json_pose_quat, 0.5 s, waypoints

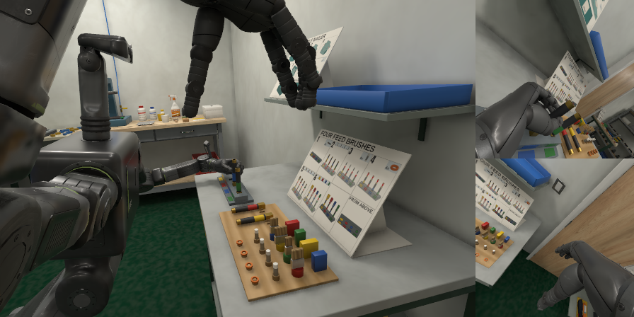R 324 -422 442, 0 0 -100, 100 -1 0, 96, tips 15 -12 123, 21 106 124, 4 106 125, -13 107 122, -28 104 102. L 448 343 110, 2 -100 0, -100 -2 -3, 14, tips 15 -31 124, 20 -61 125, 4 -60 125, -12 -59 121, -28 -58 109. Base. Camera 255 -701 462, 19 94 -28, 97 -22 -7
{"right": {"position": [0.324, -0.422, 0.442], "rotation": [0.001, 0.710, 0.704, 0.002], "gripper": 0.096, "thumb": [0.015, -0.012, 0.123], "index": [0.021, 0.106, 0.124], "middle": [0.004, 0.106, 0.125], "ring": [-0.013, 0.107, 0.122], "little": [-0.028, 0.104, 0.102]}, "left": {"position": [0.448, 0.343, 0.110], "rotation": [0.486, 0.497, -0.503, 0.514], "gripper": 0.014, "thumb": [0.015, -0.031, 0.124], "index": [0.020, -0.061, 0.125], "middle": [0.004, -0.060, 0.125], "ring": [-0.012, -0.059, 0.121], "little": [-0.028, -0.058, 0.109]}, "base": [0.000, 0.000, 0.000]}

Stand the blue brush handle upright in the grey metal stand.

{"right": {"rotation": [0.000, 0.710, 0.704, 0.002]}, "left": {"position": [0.447, 0.344, 0.102], "rotation": [0.486, 0.491, -0.504, 0.519], "gripper": 0.000, "thumb": [0.017, -0.054, 0.116], "index": [0.021, -0.046, 0.120], "middle": [0.004, -0.055, 0.123], "ring": [-0.012, -0.056, 0.121]}}
